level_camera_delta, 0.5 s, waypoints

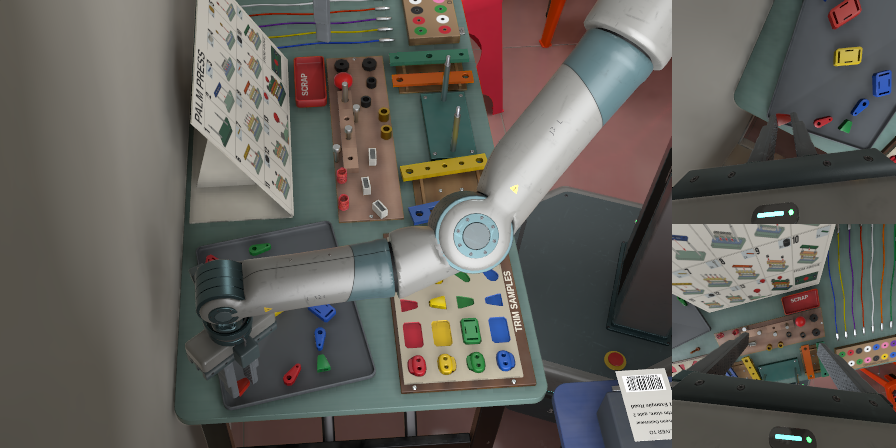R -16 1052 1276, 0 100 0, 32 0 95, 128. L -168 1258 643, 0 100 0, 75 0 66, 26. Camera 2029, -1 80 60, 100 2 0

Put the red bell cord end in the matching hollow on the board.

R500500500500500500500 L668490599500549499497
